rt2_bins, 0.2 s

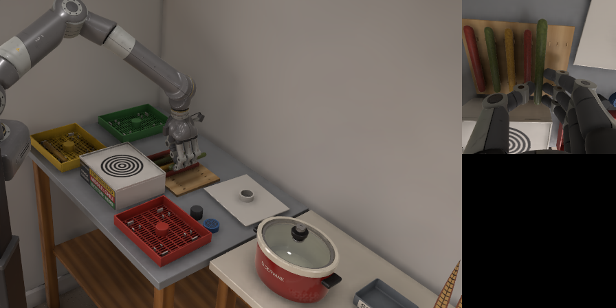R 390 -517 87, 2 -5 -100, -75 -66 2, 12, tips 0 -19 175, 30 17 178, 0 16 178, -30 16 178. Base. Camera -1216 -614 1085, 86 -4 -51, 1 -99 10

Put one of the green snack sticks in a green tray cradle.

0 153 145 132 109 112 129 255 128 128 128 128 128 128 128 128 128 128 128 128 128 128 128
